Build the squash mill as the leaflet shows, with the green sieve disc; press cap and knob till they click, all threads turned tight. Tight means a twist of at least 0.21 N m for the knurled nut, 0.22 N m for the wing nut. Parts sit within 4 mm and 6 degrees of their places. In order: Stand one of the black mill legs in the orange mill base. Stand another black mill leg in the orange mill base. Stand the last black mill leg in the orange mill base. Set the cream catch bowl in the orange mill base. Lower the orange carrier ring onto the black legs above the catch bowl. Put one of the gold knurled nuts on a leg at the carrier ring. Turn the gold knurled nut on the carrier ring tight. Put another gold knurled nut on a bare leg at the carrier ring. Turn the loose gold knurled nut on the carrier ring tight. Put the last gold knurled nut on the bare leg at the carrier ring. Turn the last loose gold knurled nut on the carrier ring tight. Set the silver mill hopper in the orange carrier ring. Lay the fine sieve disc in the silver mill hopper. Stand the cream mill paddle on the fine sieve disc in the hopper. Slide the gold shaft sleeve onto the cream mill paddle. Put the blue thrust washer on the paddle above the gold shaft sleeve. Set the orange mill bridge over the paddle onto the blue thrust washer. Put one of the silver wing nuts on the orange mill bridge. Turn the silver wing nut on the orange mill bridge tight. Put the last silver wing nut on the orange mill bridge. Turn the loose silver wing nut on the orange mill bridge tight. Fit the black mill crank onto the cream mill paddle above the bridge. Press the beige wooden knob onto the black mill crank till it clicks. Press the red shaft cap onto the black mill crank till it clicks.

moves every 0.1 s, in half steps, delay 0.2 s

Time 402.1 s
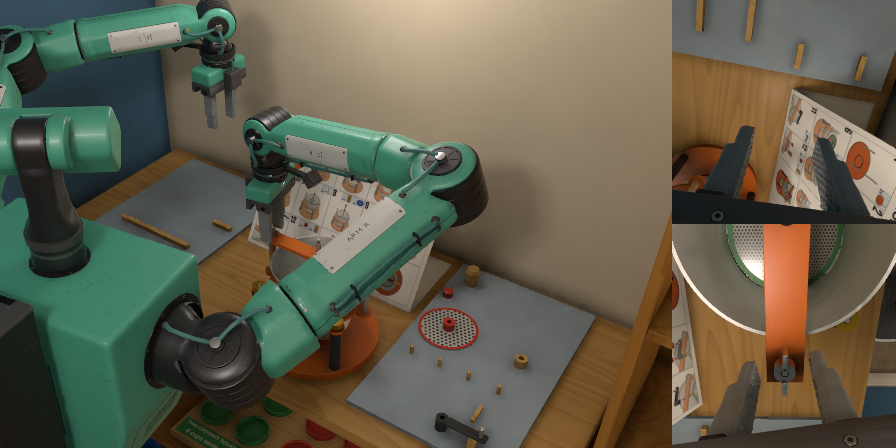C536 R476722555501600500460500408043e544654495 L446697613500600500555500584047e358652586

R498498498500456500500
R498498498500414500500
R498500498500392500500e507526507
R498498498500388500500
R498498498500390502500
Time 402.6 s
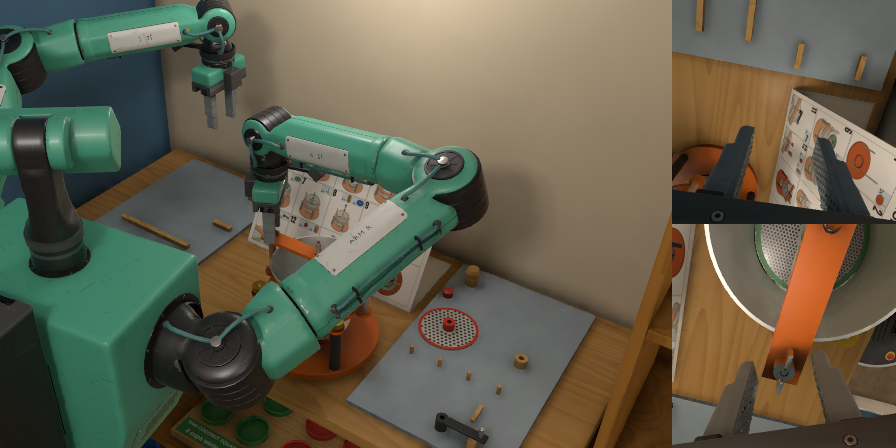C536 R475722555501600500510500400043e545658495 L446697613500600500555500584047e357652586

R500498498500386502500
R500500498500388500500e505524507
R498498498500388500500
R498498500500388500500
R498498500500388500500
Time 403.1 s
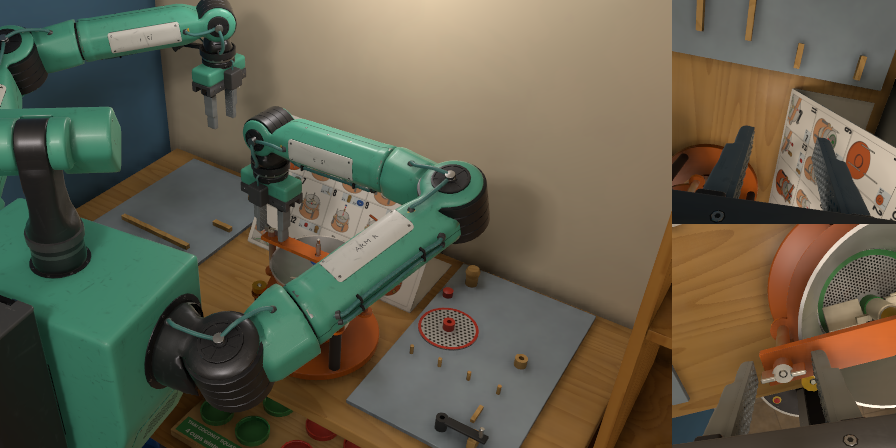C536 R476722555501600500584499445043e546663496 L446697613500600500555500584047e357652586

R500500498500388500500e503522507
R498498498500390500500
R498498498500388500500
R498498498500388500500
R498500498498388500500e503518505
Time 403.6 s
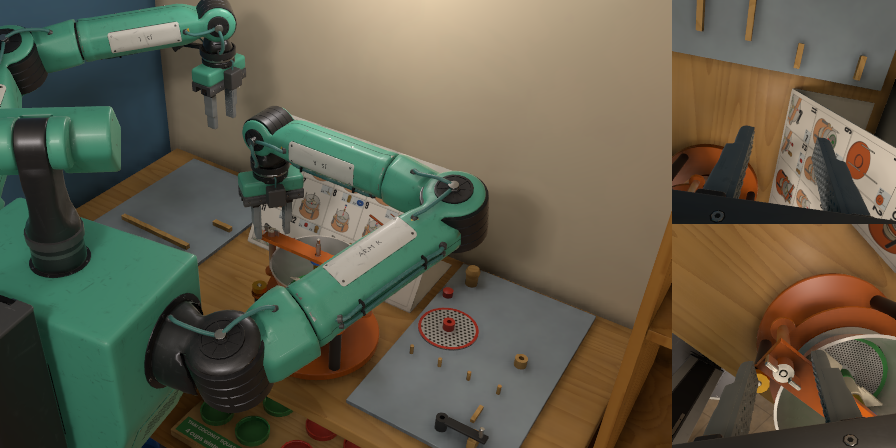C536 R475722555501600500586499550043e548670498 L446697613500600500555500584047e357652586

R498498498498390502500
R498498498500388502500
R500500498500388500500
R500500498500386500500e501518504
R498498498500388500500
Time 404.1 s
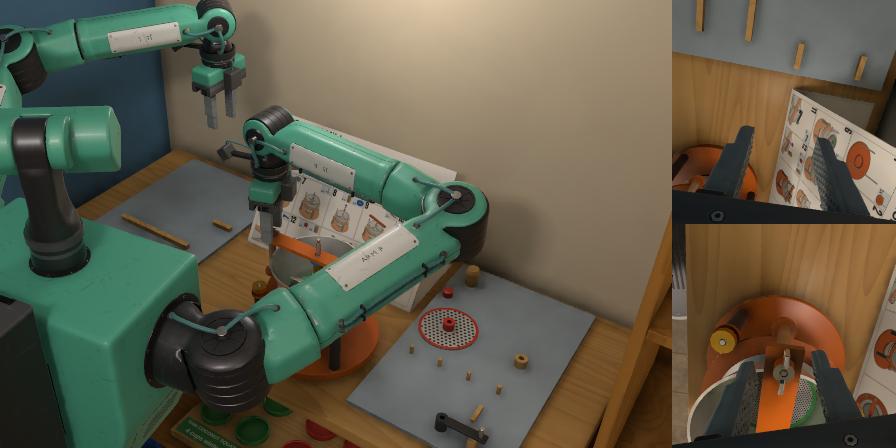C536 R475722555501600500515500599043e548674499 L446697613500600500555500584047e357652586

R498496498500388500500
R498498498500388500500
R498500498500388500500e499518506
R498500498498388500500
R498498498498388500500
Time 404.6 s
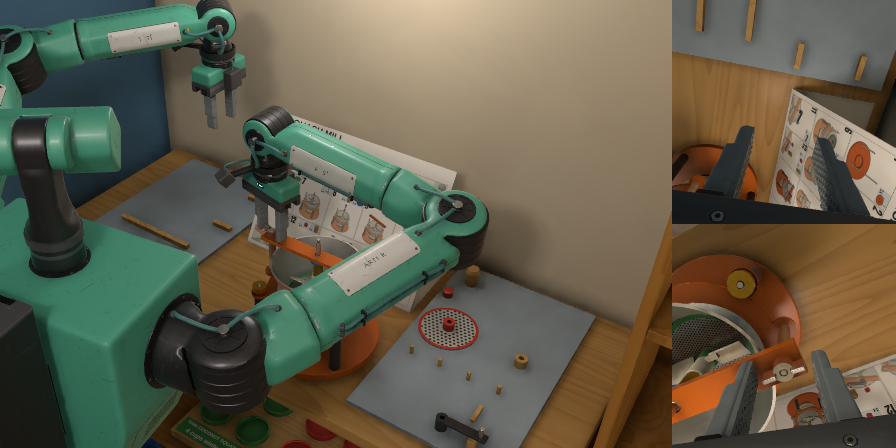C536 R475722555501600500418501558043e548679500 L446697613500600500555500584047e357652586

R498498498500388502500e499516504
R500498498500390500500
R500498498500396500500
R498498498500432500500
R498498498500472500500
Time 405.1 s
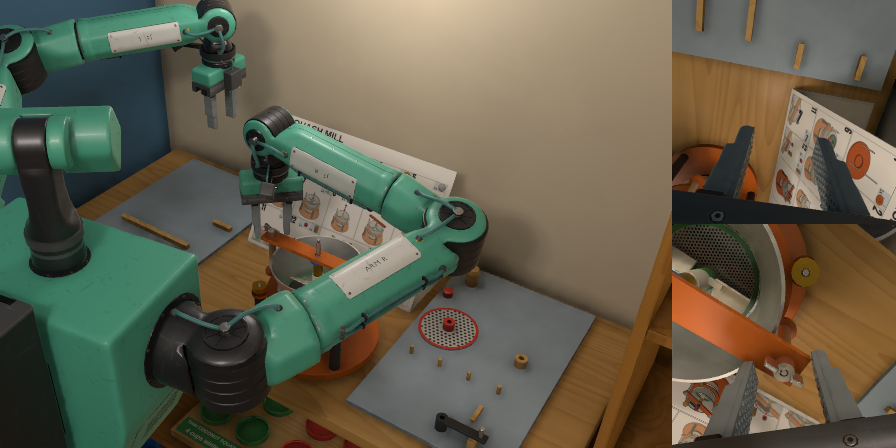C536 R475722555501600500404501473043e548682501 L446697613500600500555500584047e357652586

R498498498
hold
R498498498500500500460
R498498498500500500460
R498500500500500500463
